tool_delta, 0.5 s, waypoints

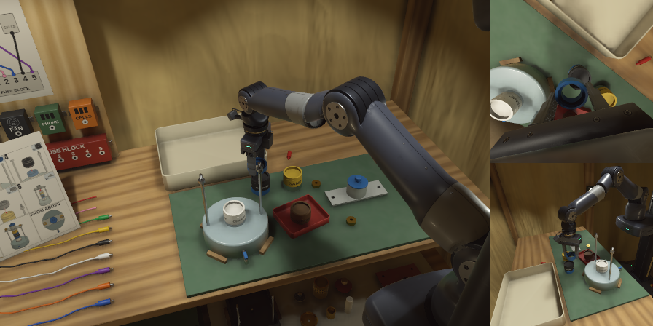R -6 826 985, -1 100 1, 40 0 91, 56. Base. Camera 1761, -3 64 77, 100 5 0

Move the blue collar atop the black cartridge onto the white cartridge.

R499382466500500500491 B500500500
